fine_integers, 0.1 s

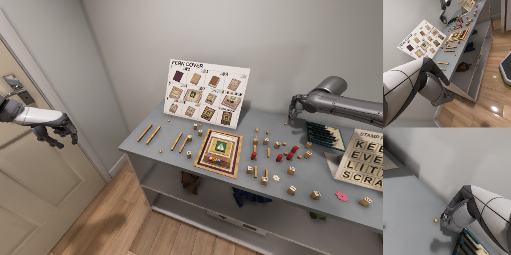R 758 -518 68, 2 -1 -100, 98 -18 2, 4, tips 16 36 134, 17 63 135, 7 49 67, -11 46 60. L 500 420 153, 0 0 -100, -50 87 0, 11, tips 15 -31 134, 17 -69 136, 7 -47 80, -11 -44 71. Base. Head -1 41. Camera 139 -1 539, 75 -1 -66, -1 -100 0
75830,-51797,6844,23982,19967,127,380,1622,3616,13369,1729,6347,13507,731,4883,6743,-1070,4621,6045,49954,41981,15325,-8139,30337,1,1069,1540,-3125,13394,1691,-6949,13587,701,-4680,7978,-1063,-4353,7089,0,0,0,-124,7218

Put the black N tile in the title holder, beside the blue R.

73084,-47640,6761,20787,23313,357,0,1722,4614,13065,1883,5331,13172,727,4883,6732,-1068,4625,6038,50005,41966,15300,-8138,30332,13,1087,1489,-3123,13391,1680,-6934,13581,619,-4685,7967,-1065,-4336,7069,4,4,0,-118,7216
